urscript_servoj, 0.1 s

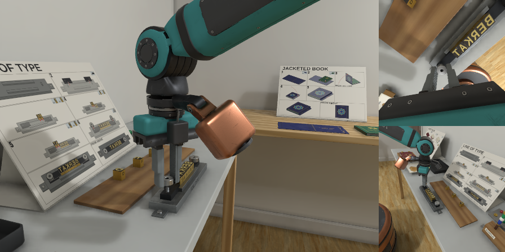R joints 17 -6 119 0 67 -167, 550 -146 56, 0 0 -100, -50 -87 0, 23. Camera 330 274 262, 38 -90 -22, -92 -39 1
servoj([0.2905, -0.0990, 2.0753, -0.0003, 1.1612, -2.9109])
rq_move(201)

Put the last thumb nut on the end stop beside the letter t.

servoj([0.2925, -0.0976, 2.0800, -0.0002, 1.1552, -2.9118])
rq_move(255)
